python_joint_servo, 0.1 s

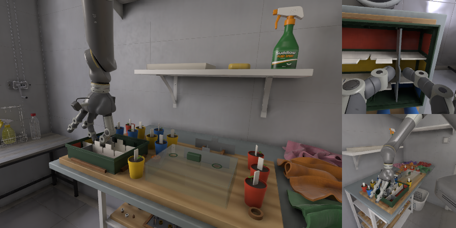R joints -9 38 48 119 -46 41 -60, 341 383 77, -8 12 -99, -61 78 14, 13, tips 0 -19 175, 30 118 163, 0 17 178, -30 118 163. Torso joints 752. Base. Camera 326 -269 294, 42 89 -19, 91 -42 3
arm.servo_j([-0.157, 0.669, 0.837, 2.081, -0.802, 0.719, -1.041])
arm.gripper.move(0.013)
arm.move_thumb(0.000, -0.019, 0.175)
arm.move_index(0.030, 0.118, 0.163)
arm.move_middle(0.000, 0.017, 0.178)
arm.move_ring(-0.030, 0.118, 0.163)
torso.move(0.752)
base.move(0.000, 0.000, 0.000)

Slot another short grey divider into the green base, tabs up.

arm.servo_j([-0.148, 0.659, 0.849, 2.081, -0.794, 0.732, -1.051])
arm.move_thumb(0.000, -0.020, 0.175)
arm.move_index(0.030, 0.123, 0.158)
arm.move_ring(-0.030, 0.123, 0.158)
